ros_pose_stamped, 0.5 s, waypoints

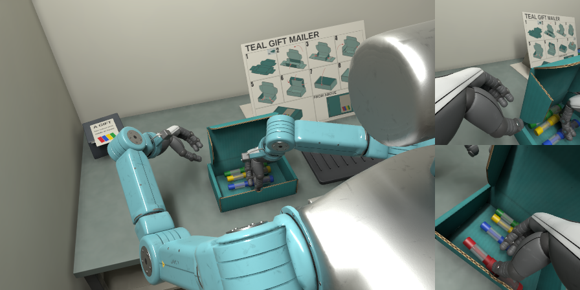R 482 90 887, -25 15 -96, 97 1 -25, 23, tips 16 25 125, 21 62 125, 4 62 123. L 575 221 971, -19 -68 -71, -97 24 3, 34, tips 16 -22 124, 21 -71 125, 4 -71 125. Base. Camera -176 325 1666, 73 -16 -67, -28 -96 -7
right_pose: {position: {x: 0.4818, y: 0.0898, z: 0.8867}, orientation: {x: -0.701, y: -0.697, z: 0.035, w: 0.145}}
right_gripper: {position: 0.0225}
right_thumb: {thumb_x: 0.0158, thumb_y: 0.0249, thumb_z: 0.1245}
right_index: {index_x: 0.0210, index_y: 0.0624, index_z: 0.1251}
right_middle: {middle_x: 0.0038, middle_y: 0.0624, middle_z: 0.1229}
left_pose: {position: {x: 0.5755, y: 0.2209, z: 0.9705}, orientation: {x: 0.573, y: -0.724, z: 0.228, w: 0.309}}
left_gripper: {position: 0.0341}
left_thumb: {thumb_x: 0.0157, thumb_y: -0.0218, thumb_z: 0.1242}
left_index: {index_x: 0.0212, index_y: -0.0708, index_z: 0.1253}
left_middle: {middle_x: 0.0043, middle_y: -0.0711, middle_z: 0.1250}
base: {forward: 0.0000, left: 0.0000, turn_left: 0.000}

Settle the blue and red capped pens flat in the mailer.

right_pose: {position: {x: 0.4733, y: 0.0881, z: 0.8917}, orientation: {x: -0.698, y: -0.699, z: 0.043, w: 0.152}}
right_gripper: {position: 0.0037}
right_thumb: {thumb_x: 0.0155, thumb_y: 0.0378, thumb_z: 0.1232}
right_index: {index_x: 0.0210, index_y: 0.0562, index_z: 0.1247}
right_middle: {middle_x: 0.0038, middle_y: 0.0578, middle_z: 0.1248}
left_pose: {position: {x: 0.5770, y: 0.2214, z: 0.9692}, orientation: {x: 0.574, y: -0.723, z: 0.227, w: 0.310}}
left_gripper: {position: 0.0343}
left_thumb: {thumb_x: 0.0155, thumb_y: -0.0220, thumb_z: 0.1242}
left_index: {index_x: 0.0211, index_y: -0.0709, index_z: 0.1251}
left_middle: {middle_x: 0.0043, middle_y: -0.0714, middle_z: 0.1249}
